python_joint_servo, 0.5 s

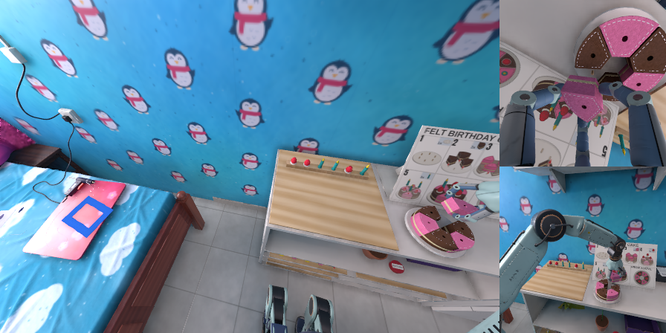R joints 45 30 80 19 52 -144, 453 -404 108, 22 -4 -97, 0 100 -5, 55, tips 0 -35 146, 31 18 147, -31 17 146. Torso joints 149. Base. Camera 58 226 615, 63 14 -77, 21 -98 0
arm.servo_j([0.778, 0.530, 1.392, 0.335, 0.905, -2.520])
arm.gripper.move(0.055)
arm.move_thumb(0.000, -0.035, 0.146)
arm.move_index(0.031, 0.018, 0.147)
arm.move_middle(-0.031, 0.017, 0.146)
torso.move(0.149)
base.move(0.000, 0.000, 0.000)

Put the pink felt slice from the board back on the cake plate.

arm.servo_j([0.773, 0.539, 1.468, 0.374, 0.801, -2.573])
arm.gripper.move(0.040)
arm.move_thumb(0.000, -0.033, 0.146)
arm.move_index(0.029, 0.016, 0.146)
arm.move_middle(-0.028, 0.016, 0.146)
